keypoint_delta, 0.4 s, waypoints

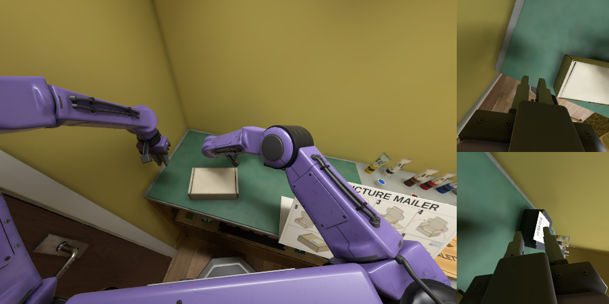R 98 554 496, 78 46 42, 38 -89 27, 37. L -264 497 365, 0 100 0, 100 0 0, 17. Base. Head -5 50. Camera 1517, 0 77 64, 100 0 0

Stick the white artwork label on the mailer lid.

R525533508527462502516465480 L500500500500501500500500500 B500500500
